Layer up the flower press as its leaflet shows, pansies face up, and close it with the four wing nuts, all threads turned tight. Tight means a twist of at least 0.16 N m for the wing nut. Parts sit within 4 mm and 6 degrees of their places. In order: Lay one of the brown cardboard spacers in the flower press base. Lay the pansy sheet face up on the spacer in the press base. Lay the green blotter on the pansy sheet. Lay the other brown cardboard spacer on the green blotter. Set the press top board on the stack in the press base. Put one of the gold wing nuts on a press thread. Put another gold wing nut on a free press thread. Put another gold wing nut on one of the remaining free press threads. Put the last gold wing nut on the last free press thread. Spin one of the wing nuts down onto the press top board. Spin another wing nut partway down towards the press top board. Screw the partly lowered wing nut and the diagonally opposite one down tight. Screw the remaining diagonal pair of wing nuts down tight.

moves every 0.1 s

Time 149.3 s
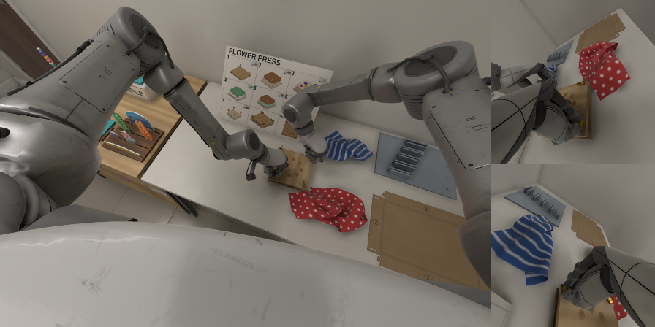C562 R563669350500600500578500437002t517541634i526558635m507562636r489543571e582560323 L524669332500600501401500483000t518455633i525442636m506445633r489457570e440559350

R499500499501560501500t503530487i497488494m498481491 L499501499499559500500t503474488i497516493m499509495r500500497
R499500499500560501500t503525488r500500497 L499501499499559500500t503474487m499509495r500500497
R500500499500561501500t503525488i497488494r500500497 L499501499499559501500t503474487r500500497
R500500499500561501500t502525487r500500497 L500501500500559500500t503474487i495516493r500500497
R501500499500561501500t502525488r500500497e538512478 L500501499500560500500t503475488r500499497
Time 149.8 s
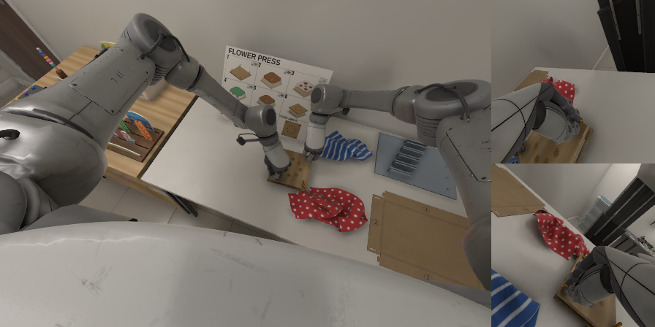C562 R562669351500600500467500406000t518547633i524558635m505558636r489543565e595571315 L523669331500600501448499585000t518453633i526442636m508445633r489457565e447562349

R501500499500560501500t502525488i498487494r500501497 L500501499499559500500t503475488r500499497
R501500499500560500500t502525488r500501497 L500501499499559501500t503475488r500499497
R501500500501561500500t502524488 L501501499500560501500t503475488r500499498e554510483
R501500500501561501500t502524488r500501498 L501501499500560500500t503475488
R501500500501558501500t501524488 L501500499500554500500t503475488r500498499e542507483
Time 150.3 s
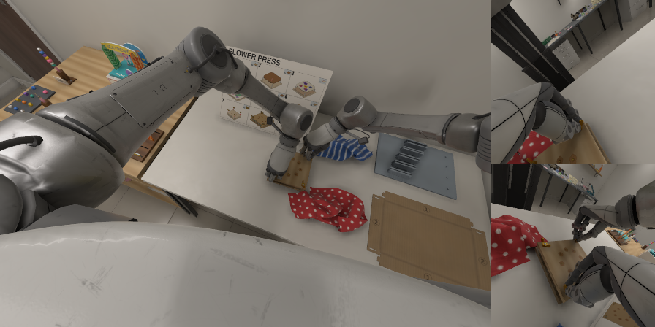C562 R562670351501600500401501487000t518547633i524558635m505558636r489545561e619572299 L523669332500600500551499586000t518453633i526442636m508445633r489455561e474564343

R500500499501551501500t501524488r500501499 L500500499500544501500t503475488
R500499499501536501500t500513495i499493497m501492496 L500500499500530501500t501487495i498509497m499505498r500499500
R499498499501517501500t500501500i500501500m500500501r500499501 L500499498t500500499i500499500m500500501r500501501
R499495499501503501500t500499500m500501500r500499501 L500496498500501500500t500501500m500499500
R499490499501496500500i500501500 L500491499500496500500
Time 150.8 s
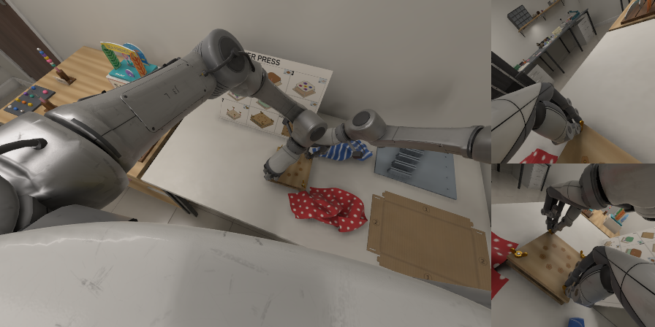C562 R562669351500600500404500528000t518546633i525559635m505559637r489545562e628569290 L523669331500600501577500564000t518454633i526440636m508444634r489454561e482563340

R498488498500486500500t500499500i500501500m499501499 L500488499500487500500t500501500i500499500m500499499
R498490498500473500500t500498500i500501500 L499490498500473500500t500502500m500499500
R498494499500459500500t499493501i500506501m500506500r500499503 L498495499500459499500t499506501i500495500m500494501r500501503
R498497500500447500500t498489501i500509501m501509500r500499506 L498498500500448499500t498510501i500492499m500490501r500501506
R497498501500441499500t498490501i501508500m502508499r500499506 L498499501500441499500t498510501m499490501r500502507
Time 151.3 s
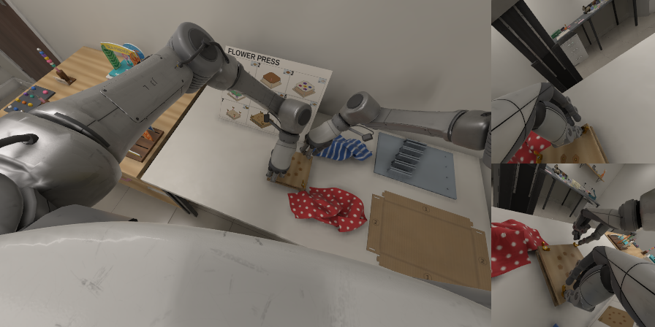C562 R562665351499600501404500472008t517540634i525565636m505565636r489543565e620570298 L523665331499600501531499595006t517460634i526436636m508438634r489456564e468564345

R497499500500439499500t499493501i501504500m502504500r500500506 L498499500500439499500i500495500m499494501r500501506
R498498498500438499500 L498499499500439499500t499504500m499497501
R499498497499438498500 L498499498500438498500r500500502
R499498498500439498500t500499500r500500501 L499499499500438498500
R499498499500439498500e455486526 L499499499500439498500r500500501
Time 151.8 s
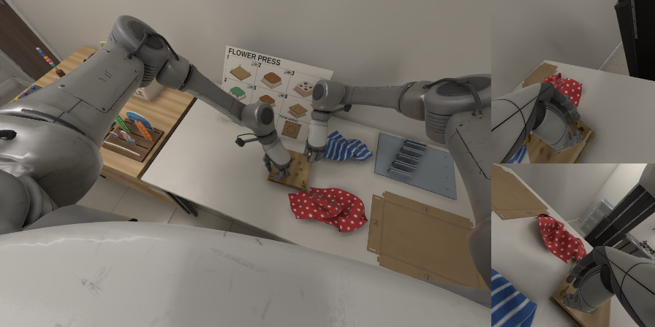C562 R562665350498600501493501400019t516533634i526569635m507569636r489543571e598568314 L523665331498600501421498561020t516467634i526431636m507432635r489457571e441563349

R500498499500438498500 L500499498500439498500
R500498499500438498500 L501498497500439498500
R501499499500439498500 L501498498500439498500e533471503
R502499499500439499500 L501498499501439499500e518499500
R501499499500443499500 L497501500502443501500e494534496
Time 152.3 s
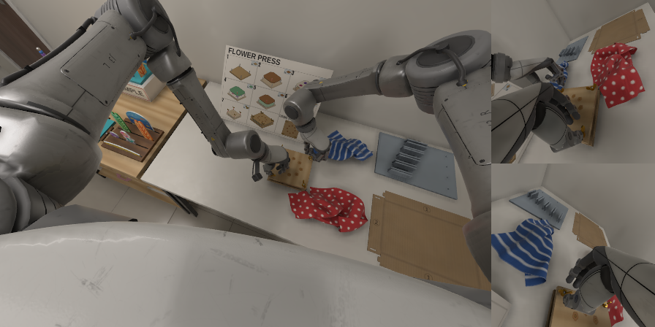C562 R562665350499600500580501440020t516533634i526569635m507569636r489543571e584556323 L525664331501600499406501466020t516467634i526431636m507431635r489457571e446550351

R499500499500451499500 L493504499502451502500e486550493
R498501499500466499500 L494504498502466501500e493539493
R500501499500483499500 L498502498501484501500e500519496
hold
L501500499501500500500
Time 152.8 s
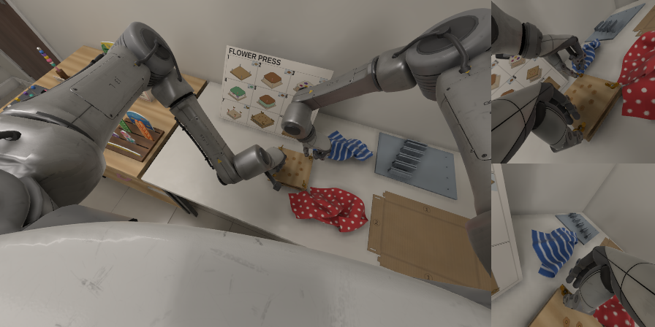C562 R563666350500600500599500488020t516533634i526569635m507569636r489543571e581549324 L523666332499600500434499425020t516467634i526431636m507431635r489457571e443565349

hold
hold
R499506498501509500500 L500506499501497500500
R500512498501516500500t500502500i500498500m500497500 L500512499500495500500t500499500i500502500m500501500
R501511499500513500500t501505500i500495500m500494500 L500510499500496500500t501496500i500506500m500505500
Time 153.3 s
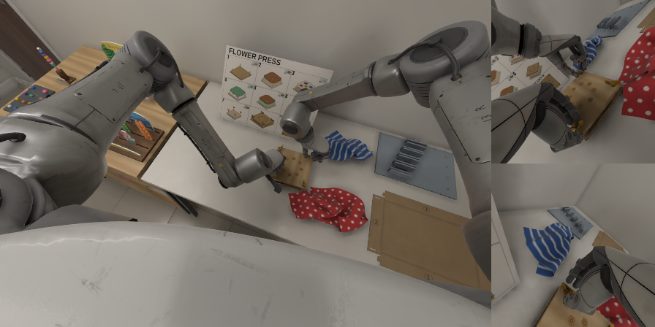C562 R563668350500600500597500477019t516533634i526568636m507568636r489543571e581553324 L523668332500600500437500422020t516467634i526431636m507432635r489457571e443569348

R500504500500506500500t501505500i500495500 L500504500
Rt501505500i500494500m500494500 L500501499500501500500i500506500m500505500
R499499499500501500500t501504500i500494500m500494500 L500499499500502500500t500497501i500506500m500505500e502496501
R500499499500503500500t501504500i500494500m500494500 L499499499501503500500i500506500m500505500e501494502
R500499499500506500500i500499499m500498499 L500499499500507500500t501496500i500507499m500505500
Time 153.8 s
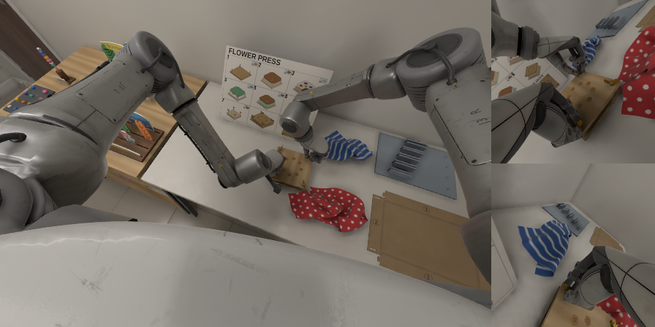C562 R563670350500600500595500468005t517539635i526560636m507560637r489543571e581555324 L523669332500600501435500424006t516462635i526440636m507440636r489457571e444569348

R500499499500517500500t501511496i498494497m500494496r500500499 L500500499500520500500t501494500i500502499m500501500
R499500499500530500500t502523490i497489495m499489493r500500497 L500500499500536500500t500497500i499503499e488480505
R500500499500544500500t504531486i497486495m498484491 L500499499500549500500t501487495i498508497m500504497r500500499
R500500499501553501500t502521490i498489495m499487493r500500497 L500499499499558500500t503476490i496514495m499510495r500500497
R500500499500558501500t502522490i498488495r500500497 L500500499499561500500t504468485i496518493m499514493
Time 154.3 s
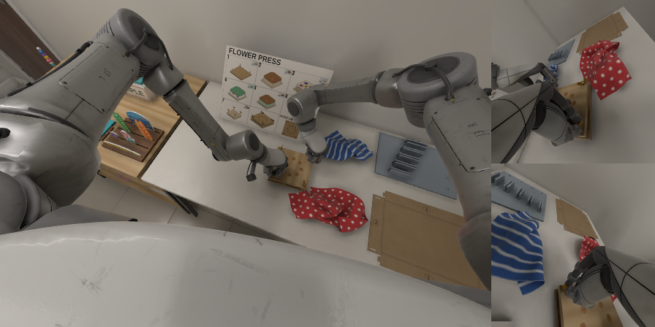C562 R563669350500600501551500414000t518546632i525557634m506557634r489543567e585563321 L524669332500600501400500492000t518455633i525443636m506443634r489457569e439560350

R500500499500559501500t502523489i497487495m501488494r500500497 L499500500499561501500t503474488i496516493m499512494r500500497
R501500499500559500500t502525488i497488495m498487493r500500497 L499501500499561501500t502475488m499511494r500500497
R501501499500559500500t503526487m498486493r500501497 L500501499499562500500t503475488i495516493m499512493r500500497e523516497
R501501499500559501500t503526487r500501497 L500501499499561500500t503475488r500500497
R501501499500559501500t503526487i497487494 L500501499499561500500t503475488r500499497
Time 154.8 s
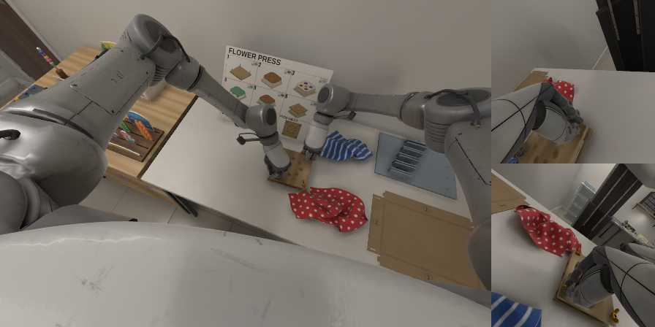C562 R562669351501600500449501414000t518546633i525556635m504556635r489544563e600573312 L523669332500600501449499586000t518455633i528445635m506444634r489457565e447562349

R502501499500559501500t502526487r500501498e544505470 L500501499499561501500t503474488i494515493m500511494r500499497
R502501499500559501500t502526487 L501501499500561501500t503474488r500499497
R502501499501559501500t502526487r500501499 L501500499500561501500t503474487r500499498e556510483
R502500498501558501500t502525488m501488494r500502499 L500500498500560501500t503474487r500499498
R501500498501550501500t502525488 L500500498499555501500t503474487r500499499e542507483
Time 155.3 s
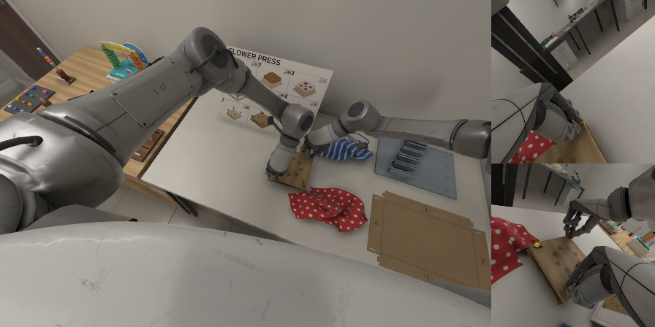C562 R563670351501600500400501503000t518546633i524556635m504556635r489546561e623572295 L523669332500600501553499585000t518455633i526445635m507444634r489455561e474564343

R500500498501539501500t501520491i498490496m501491495r500501500 L500500498500546501500t502480491i496511495m499509495
R500499498501521501500t500507498i500497499m501497499r500499500 L500499498500526501500t501493498i499504499m499503499
R499497498t500499500i500501500m500501500r500499501 L500498498t500501500i501500500m499500500r500501501
R498493499500498501500 L499493499500499500500i501499500m500499500
R498489499500492500500i500501499m499501499 L499489499500493500500t500501500
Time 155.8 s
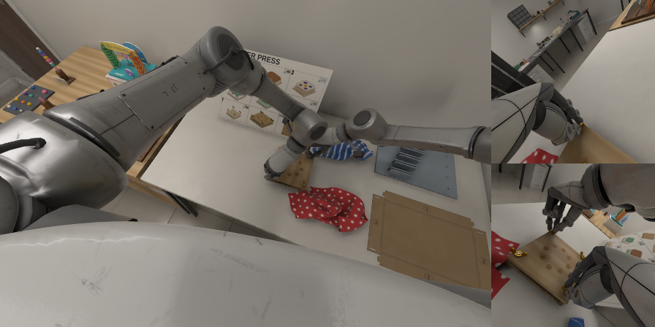C562 R562667351500600500403500526000t518545633i524558635m504557635r489546561e628569289 L523667331500600501576500565000t518455633i527443636m507442635r489455561e482563340

R498488499500480500500t500499500i500501500 L499489499500480500500t500501500i499499500m501499500
R498492499500466500500t499495500i500504500m500505500r500498503 L499492499500466500500t499504500i499496500m500496500r500500501
R497496499500452500500t498491501i501508501m501509501r500499506 L499496500500452499500t499508500i500490500m500492500r500501505
R497498500500444499500t498490501i501509501m502510501r500499506 L499499500500443499500t498511501i500488501m500490501r500501506
R497498500500440499500r500499506 L497500500500440499500t499508501i500492500m500493501r500501506
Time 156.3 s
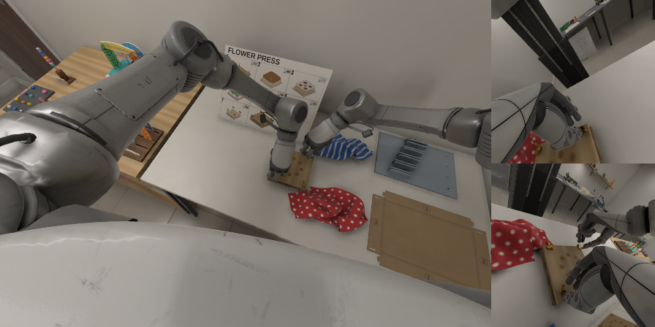C562 R562665351500600501412500452015t516535634i525566635m505566635r489544567e618571299 L523665331499600501509499600015t516465634i526433636m507434635r489456567e465563346

R498498499499439499500r500499504 L497499500500439499500r500500505
R499498498499438499500t500498500i500501500m501501500r500499503 L499498499500439498500i499500499
R499498498500438498500m501501500 L499499498500439498500r500500502
R499499498500439498500e452488527 L499499499500439498500r500500501
R499499498500439498500 L499499499500438498500
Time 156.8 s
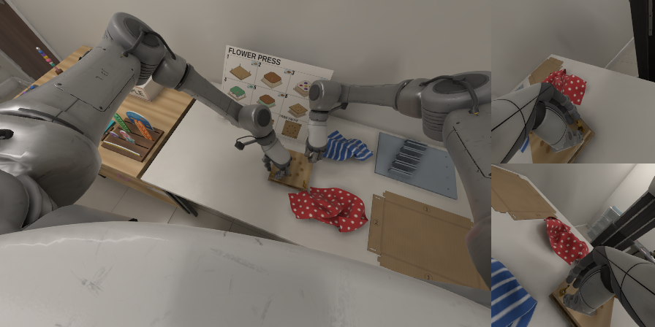C562 R563665350499600501504501400019t516533634i525568635m507569636r489543571e596568315 L524665332499600501415498552019t516467634i525432635m507432635r489456571e439562349

R500499499500439498500 L500498498500439498500
R500499498500438498500 L501498497500439498500e528464505
R501499498500438499500 L502498499501439498500e529482502
R501499498500440499500 L499500500501440500500e507517498
R500499499500447499500 L495502499501447501500e487545494
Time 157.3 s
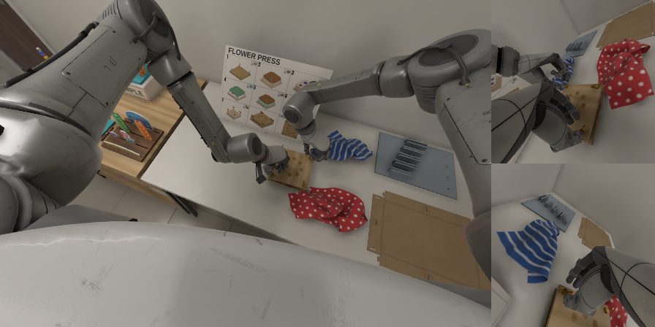C562 R562665350499600500586501449019t516533634i525568635m507569636r489543571e584555323 L524664332501600499410500456019t516467634i525432635m507432635r489456571e445552351

R499500500500457498500 L493504498502458501500e489548492
R499501499500475499500 L495503498502475501500
hold
R501500499500499500500
L501500499
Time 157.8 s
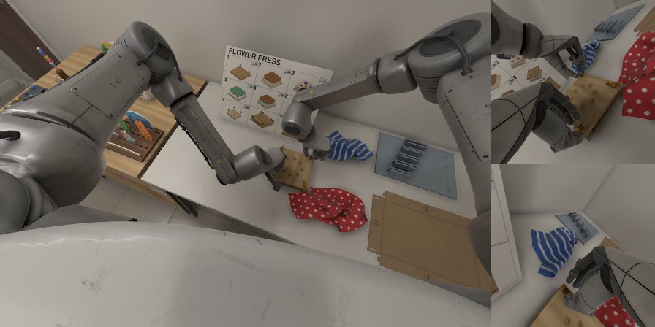C562 R563666350500600500599500488019t516533634i525568635m507569636r489543571e583551324 L523666332500600500434500425019t516467634i525432635m507432635r489456571e443565349

hold
hold
R500506498500513500500 L500506499500510500500
R501512498500525500500i500498500m500498500 L501512499500519500500t500499500i500501500m499502500
R502510498500520500500t501503501i500495500m500495500 L500511500500515500500t501496500i500504500m499505500
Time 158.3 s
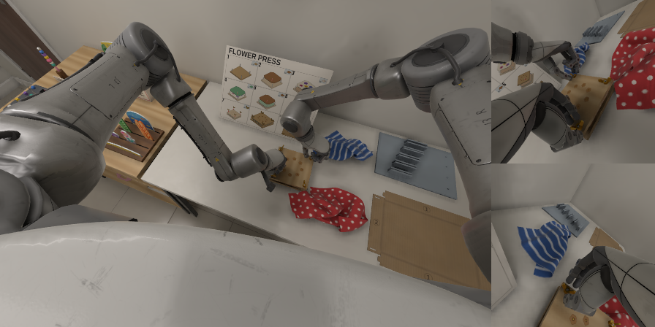C562 R563669350500600500594500466018t516533634i525567636m507568636r489543571e583555323 L523669332500600501423500436018t516467634i525432635m507433635r489456571e442565349

R500504499i500495500m500495500 L500504500500506500500m500505500
R500500498501502500500t501504501i500495500m500494500 L500500499500502500500t501496500i500504500m500505500
Rt501505500i500494500m500494500 Lt501497500i500504500m500505500
R500499499500502500500t501506500i500494500m500494500 L499499499500503500500t500497500i500504500m500505500
R499499500500506500500t501506500i500499500m500494500 L499499499500506500500t500497500i500505500m500505500e500495501
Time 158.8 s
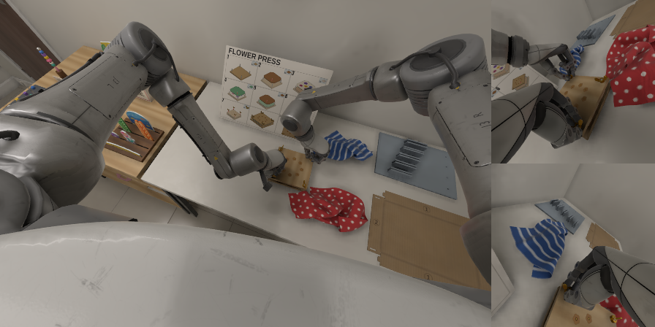C562 R563670350500600500593500462005t517539635i526561636m507560636r489543571e583557323 L523669332500600501420500440007t517461634i525438635m507439636r489456571e441565349

R499499500500517500500t500502499i500497499m500498499 L500500499500517500500t500497500i500501500m500500499
R499500499500529500500t501512495i498492497m499493496r500500499 L500500499500530500500t501497500i500499500e494486503
R499500499500542500500t502523490i497486495m499488493r500500497 L500500499499543500500t500496499i499504499m500504499
R499500500500552500500t503529486i496484493m498483490 L500499499499553500500t501485494i498511496m499510496r500500498
R500501499500557501500t502522490i497488494m499487492r500500497 L500499499499558500500t503474488i497517493m499515493r500500497
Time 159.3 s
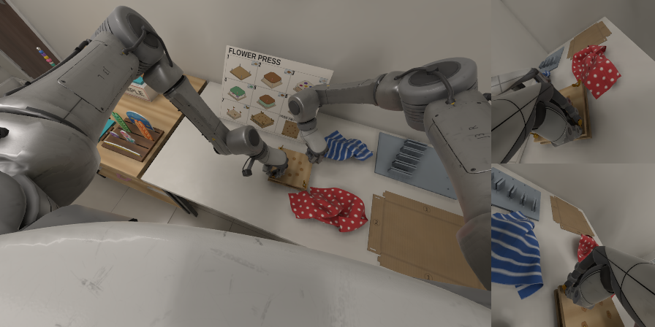C562 R563669350501600500546500411000t518546632i525557635m505557635r489543568e586565320 L524669332500600501400500507000t518455633i525440635m506445634r489456570e439559350

R500501499500558501500t502523489i497487494m499487493r500500497 L499500499499559501500t503474488i497516493r500500497
R501501499500557501500t502524488r500500497 L500500499499559501500t502478490i497514494r500500497
R502501499500557500500t502525488r500500497 L500500499499559500500t502478490m498511494r500500497
R503501499500558500500t502525488i497486494r500501497e535511478 L500500499499558500500t502477489i497514494m498512493r500500497
R503501499501558501500t502525488r500501497 L500500498499558500500t502477489i497515494r500499497
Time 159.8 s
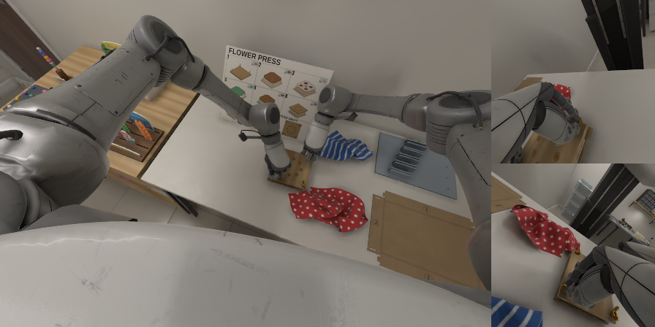C562 R563669350501600500445500416000t518547632i525557635m506557635r489544563e601574311 L523669332500600501459499591000t518454632i525441635m503447633r489456565e450562349

R503501499501557501500t502525488m499487493 L501500498500558501500t502476488m502511494r500499497
R502501498500557501500t502524488r500501498 L501500498500559501500t502476488r500499497e556508485
R502501498500558501500t502524488 L501500498500559501500t502476489r500499497e552511483
R502500498500557501500t502524488r500501499 L500500498500557501500t502476489
R501500498501549501500t502525488r500502499 L500500498500549501500t502476488r500499499e540504484
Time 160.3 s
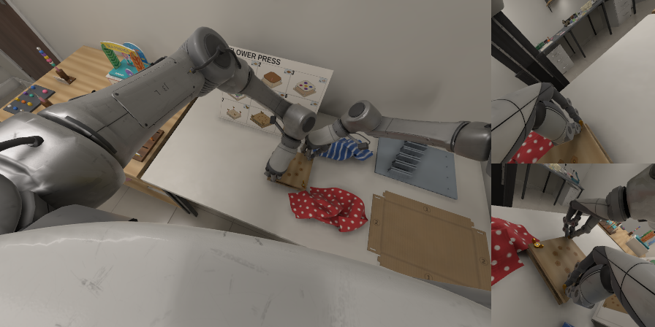C562 R563669350501600499400501503000t518546632i525557635m505557635r489545561e623573294 L523669332500600501558499581000t518454633i525442635m502448633r489455561e475564343

R501500498501538501500t501519491i497489495m501491495r500501499 L501500498500538501500t501481492i498511496m503509495
R500499499501521501500t500507498i499496499m500497499r500499500 L500499498499521501500t500494498i499504499m501502499e514504492
R499497499501506501500t500499500i500501500m499500500 L500498498t500501500i500499500m499500500r500501500
R498493499500497500500m499501500 L500493499500498500500m499499500
R498489499500492500500i500501500 L500489499500492500500t500501500i500499500m499499500
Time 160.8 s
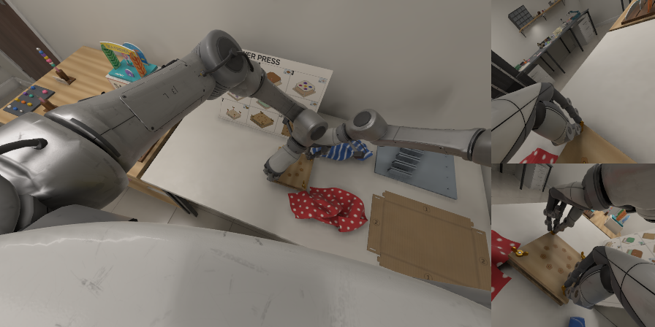C562 R563668350500600500403500526000t518545633i525558635m505558635r489545561e628571288 L523668331500600500575500566000t518455633i526440636m502446634r489455561e482564340

R499488499500480500500t500499500i500502500m500501500 L499489499500480499500i500499500
R499492498500466500500t499495501i500505500m500505500r500499504 L499492498500466499500t499505501i500497500m500495501r500501503
R497496499500453500500t498490501i500508500m501508500r500499506 L499496499500453499500t498509501i500493500m501489501r500501506
R497498500500444500500t498490501i500509500m501509500r500500507 L498499500500444500500t498510501i500492500m503488501r500501506
R497498500500440499500r500500506 L497500501500440499500m502491501r500501506
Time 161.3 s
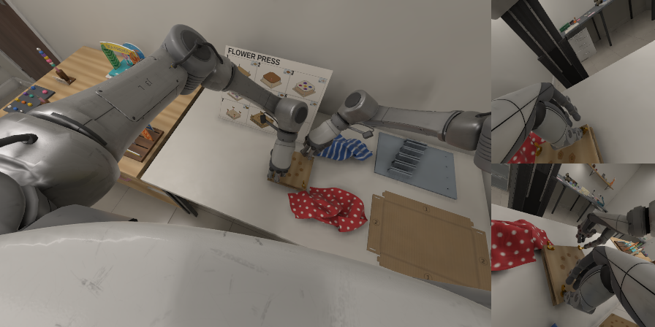C562 R563666350499600501412500452015t516536634i525567635m506567635r489544567e619572298 L523665331499600501509499600014t516465634i525433635m504435635r489456567e465565345

R498498499500438499500t499496500m501503500r500500504 L498499500500439499500t499504500m502495501r500500505
R498498498499438498500r500499503 L499499499500439498500m502498500e442500506
R499498498499439498500 L499499498500438498500m502499500
R499498499500439498500r500500501 L499499499500438499500
R499499499500439498500 L499499499500439499500
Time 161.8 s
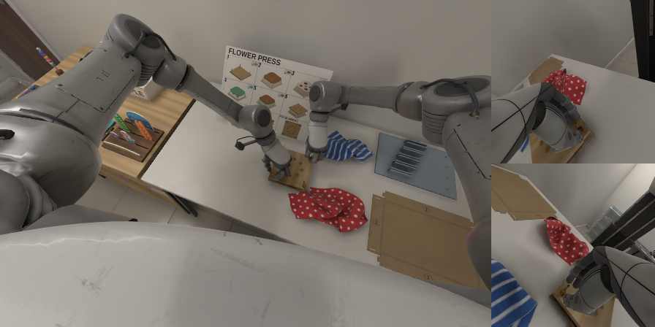C562 R563666350499600501505501400019t516533634i525569635m507568635r489543571e597569315 L524666332498600500414498552019t516467634i525431635m506432635r489456571e439562349

R500499499500439498500e467480519 L501498498501439498500
R501499498500438499500 L501498497501439498500e528464505
R502498498500438499500 L501498498500439498500e530484501
R501498498500440498500 L499500500501440499500e507517498
R500500499500447498500 L496502500502447500500e487543495
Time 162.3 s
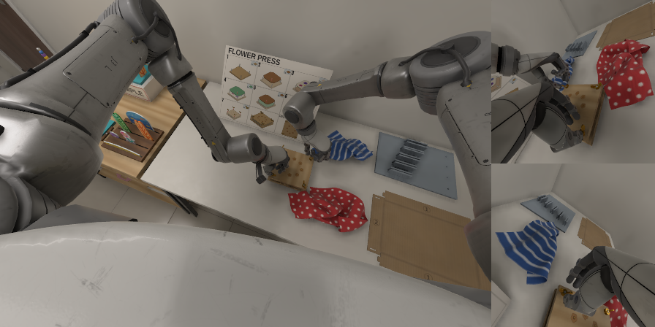C562 R563665350499600500591501458019t516533634i525569635m507568635r489543571e585556322 L524665332501600499415500448019t516467634i525431635m507432635r489456571e446552351

R498501500500457499500 L493504499502458502500e488546493
R499501500500475499500 L495503498502475501500
R500500499
R501499499500499500500
R501499499 L501499499
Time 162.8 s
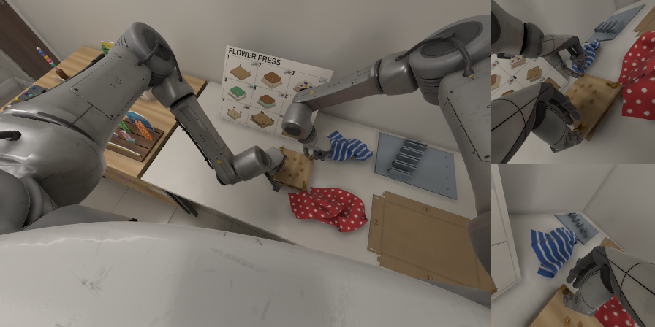C562 R563666350500600500599500488019t516533634i525569635m507568635r489543571e583551324 L523666332500600500434501425019t516467634i525431635m507432635r489456571e443565349

L500499499500500501500
hold
hold
R500506498500510500500 L500506499500494500500
R501512498500518500500i500499500m500499500 L500512500500489499500i500502500m500501500
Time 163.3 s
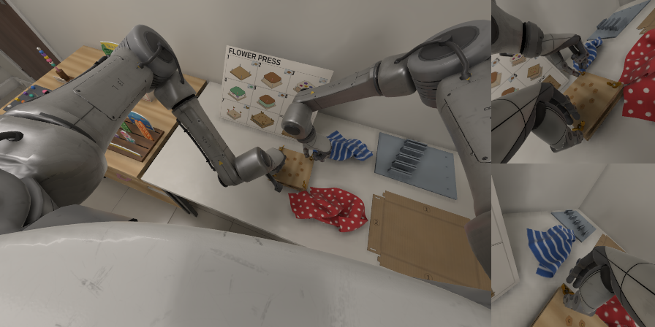C562 R563668350500600500598500478019t516533634i525569635m507568635r489543571e584553324 L523668332500600500438500421019t516467634i525431635m507432635r489456571e444566349

R501510498500514500500t500503500i500496500m500495500 L500510500500492500500t501496500i500505500m500504500
R500504499 L500504499i500505500
R500500499500501500500i500496500m500495500 L500500498501501500500i500505500m500505500
R500499498500501500500t500503500i500496500m500495500 Lt500497501i500505500m500505500
R499499499501503500500i500496500m500495500 L500499499500503500500t500497501i500506500m500505500
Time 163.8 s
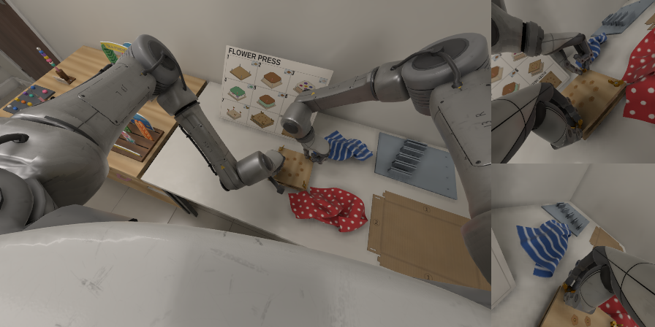C562 R563670349500600500595500469010t516536634i525564635m507562635r489543571e584557323 L523670332500600501441500419009t516463634i526437636m507438635r489456571e445570347

R499499499500506500500t500503501i500496500m500495500 L500500500500507500500t501497500i500501499m500505500
R499499499500517500500t500503501i500495500m499500500 L500500499500522500500t501494500i500500499m500499500e495485504
R499499499500530500500t501504500i500501500m500500499 L500500499500539500500t501496500m500498500
R499500500500543500500t500501500i500499500m500497499 L500499499499551500500t501489496i499508498m500505498r500500499e487473506
R499500500500553500500t501511496i499494498m500490496r500500498 L500499500499558500500t502478491i497515496m499512495r500500497
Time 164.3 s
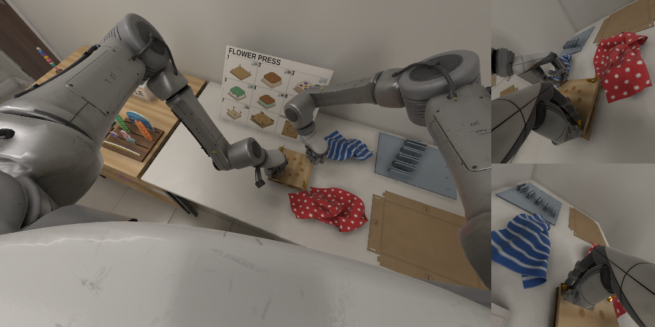C562 R563670350500600500574500433006t517539635i526561636m507562636r489543571e585563321 L524670332500600501409500457006t517460635i526438636m507440635r489456571e441562350

R500500499501558500500t502522491i498487495m499484493r500500497 L499499499499561500500t504469485i496519493m499515492
R500500499501558501500t503529487i497484493m498482491r500500497 L499500499499562500500t503474488i496516494m499511494r500500497
R501500499501558501500t502523489i497489495m498487493r500500497 L499501499499561500500t502476488i497516493m500510494r500500497
R501500499500559501500t502525488i497489495m498486493r500500497 L499501499499561501500t502475488i497516493r500500497
R502501499500559501500t503525488r500500497 L499501499499561501500t502475488r500500497
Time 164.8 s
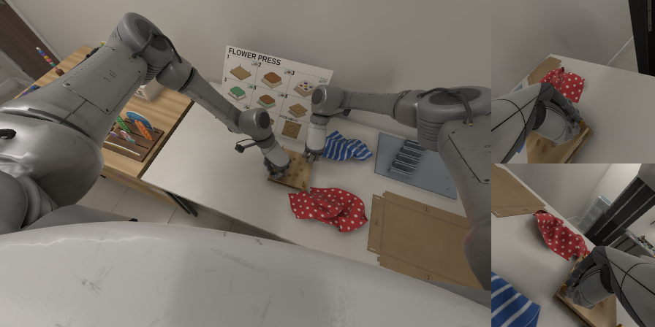C562 R563670350501600500467500406000t518546632i525557634m506556635r489544566e597573313 L524669332499600501429499570000t518454633i527443635m508444634r489456565e443562349

R502500499500559501500t502525488i497488495r500500497 L499501498499562500500t503475488m498512494r500499497
R503500499501559501500t502524488r500501497 L499501498499562500500t503475488r500499497
R503500499501559501500t502524488i497487494r500501497e545504466 L499501498500561501500t503475488r500499497
R502500499501559501500t502524489i498486494r500501497 L499501498500561501500t503475488r500499498e557508484
R502500499500557501500t502523489i498485494 L499501498500560501500t503474487e551509482
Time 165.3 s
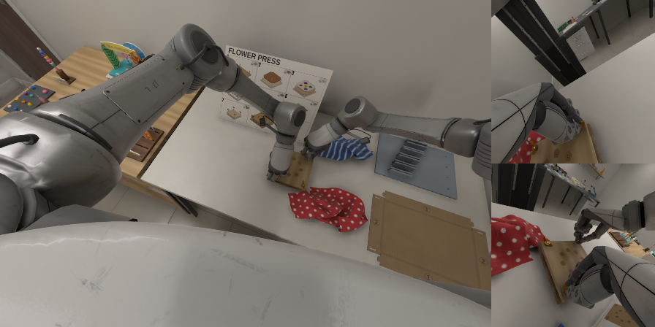C562 R563669350501600500401501484000t518547633i524558635m505556635r489545562e620575297 L523669332501600501532499595000t518454633i527444635m509444634r489455561e469564345

R501500499500549501500t501524488i498486494r500501498 L499500498500556501500t503474487r500498499
R500500499501538501500t501518492i498489496m500490495r500501499 L499500499500548502500t502475488m496511494e534505484
R500499499501521500500t500507497i499497498m500497498r500500501 L499499499500529502500t501484493i497507497m497506496r500500502
R499497498501506500500t500500499i499501500m500500499 L500498499500510501500t499500499i499497499m499496499r500501506
R498493499501497500500t500499500m500501500 L499493499500499500500t498512502i500490501m500487502r500503509
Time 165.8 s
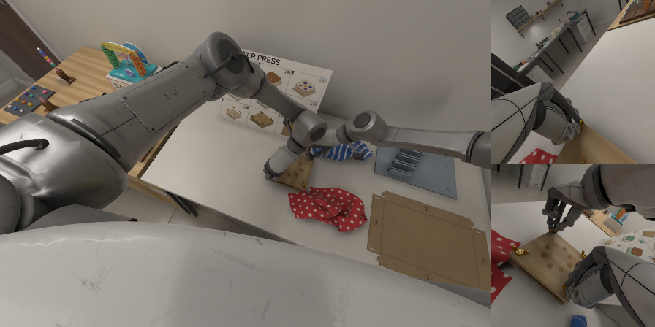C562 R563669350500600500404500528000t518545633i524558635m506557635r489545562e629572288 L523669332500600501577500564000t518454633i526441635m507443633r489454564e482565340

R498489499501492500500i500501500 L499489499500492500500t498514502i500489501m500486503
R498488499501480500500t500499500i500502500m500501500 L499489498500480500500t498514502i500490501m500490502r500501505
R499491498500466500500t499496500i500504500m500505500r500499503 L499492498500466500500t499505500i499496500r500501503
R498496499499453500500t498491501i501508500m500509500r500499506 L498496500500453500500
R497498500500444500500t498489501i501509500m501510500r500499506 L498498501500444499500
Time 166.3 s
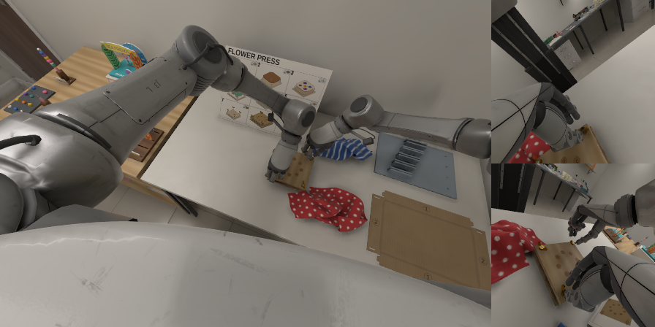C562 R563666350500600501402500482004t517541633i525562635m506562635r489544565e623572294 L523665332499600501540499591021t516468634i525431636m507431635r489457572e470564345

R497499500500439499500i501506500r500499505 L498500501500439499500i500501500m500501500
R498498499500438499500t499496501i500503501r500500504 L498499500500438498500
R498498498499439498500t500498501 L498499499500439498500e441501506
R498498497499439498500 L498499498500439498500
R499498498500438498500 L499499499500439499500
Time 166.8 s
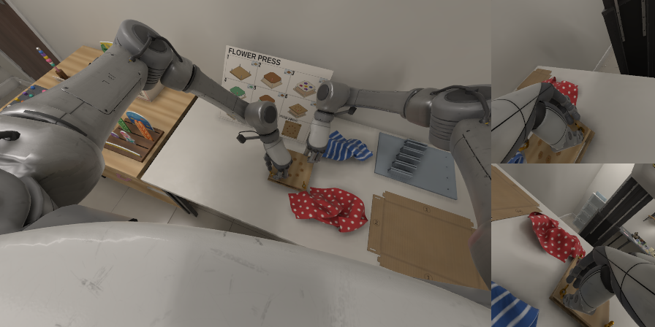C562 R563666349499600501482501402020t516533635i525569636m507568635r489544571e601571312 L523666332498600501428498569020t516468634i525432636m507432635r489457572e442564349

R500499499500439498500 L500499499500439498500
R500499499500439498500 L501498498500439498500
R500499498500438498500e472477517 L501498497500439498500e532461505
R501499498500438499500 L501497499501438498500e532478502
R501499498500440499500 L499499500502440499500e510515498
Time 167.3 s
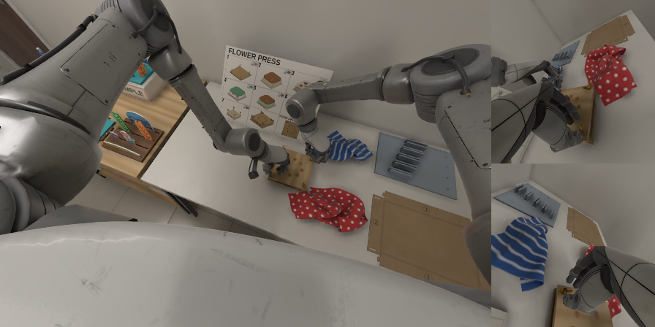C562 R563666349499600501580501441020t516532635i525569636m507568635r489544571e588560321 L524665332501600499406501466020t516468634i525432636m507432635r489457572e447549351

R500500499500447498500 L495502500502447501500e488543495
R499501500500458498500 L494504499501458502500e489546493
R499501500500475499500 L495503498501475501500
L499501498
hold
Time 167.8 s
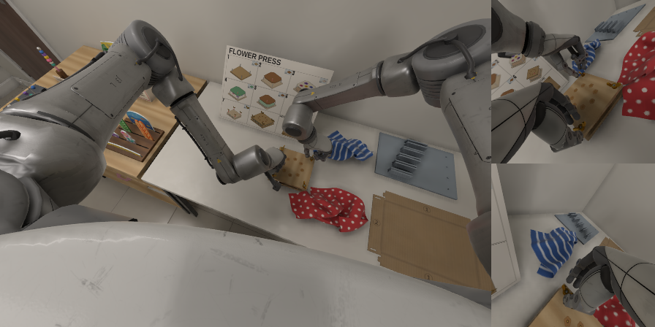C562 R564666350500600500599500488020t516532635i525569636m507568635r489544571e585552323 L523666332500600500434500425020t516468634i525432636m507432635r489457572e444564349

hold
hold
hold
R500506498500513500500 L500506499500501500500
R500512497500525500500t500503500i500497500m500499500 L500512499500502500500t500499500i500502500m500502500
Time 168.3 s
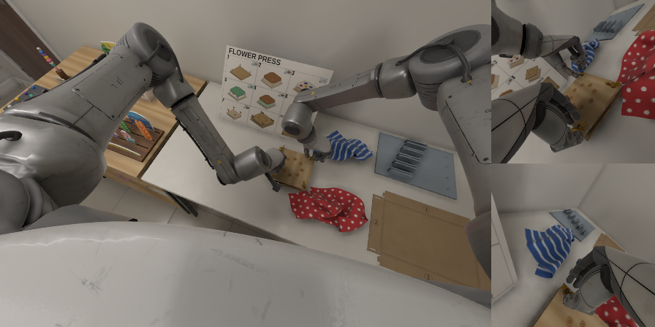C562 R564668349500600500597500475020t516533635i525569636m507568635r489544571e585554323 L523668332500600500433500425020t516468634i525432636m507432635r489457572e444565349

R500510498500520500500t501506500i500494500m500496500 L500511500t501495500i500505500m500505500
R500503499500508500500t501506500 L500504500500501500500i500505500
Rt501505500i500494500m500495500 L500500499500501500500t501496500i500506500m500505500
R500499498500501500500t501505500i500494500m500495500 L500499498501501500500t501496500i500506500m500505500
R500499499500503500500t501505500i500494500m500495500 L500499498501503500500t501496500i500506500m500505500
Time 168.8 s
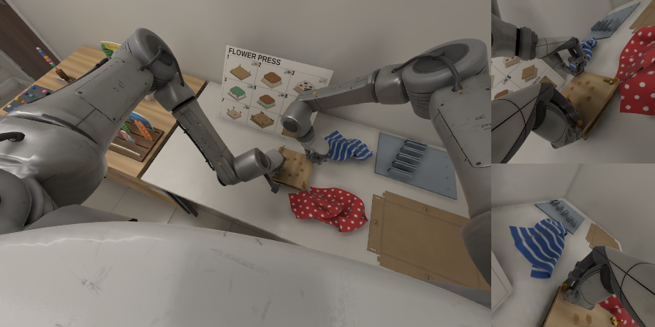C562 R564670349500600500593500463007t517539635i526562636m507563635r489544571e585559322 L523670332500600501432500427008t516462634i526438636m507438635r489457572e444567348

R500499499500504500500t500501500i500499499m500495500 L500499499500507500500t501496500i500500499m500505500e500493502
R500500499t500500499m500498500 L499500499499519500500t501496500m500500499
Rt501510497i499493498m500497498r500500499 L500500499499533500500t500495498i499506498m499503498r500500499e491482504
Rt501512496r500500498 L500499499500546500500t500494498i499509499m499504498r500499498
Rt501512497m500497498r500500497 L500499499500555500500t500494498i499510498r500500497
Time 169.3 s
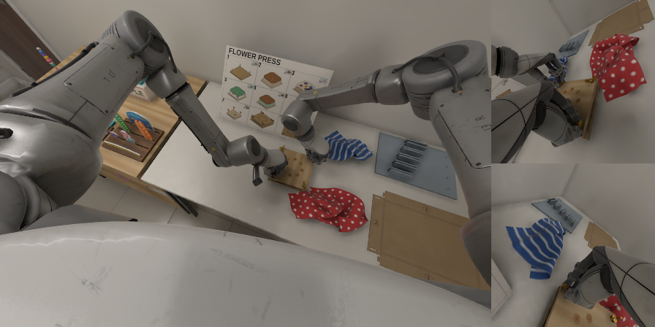C562 R564670349500600500591500459000t517544634i526559636m507561635r489544570e585559322 L524670332500600501404500474002t517459634i526441636m506441635r489456570e441560350

Rt500507498r500500497 L500500499499560500500t500493498i499507498r500500497
Rt500504499 L499501499499562501500t500494498m500503499r500500498
Rt500504498i498494497m500496498r500500498 L498501500499562501500t500494498i499505498m500503499r500499498
Rt500506498i498493497 L499501500499561501500t500495498i498506498m500504498
Rt500507497m499495498 L499501499499549500500t500494498
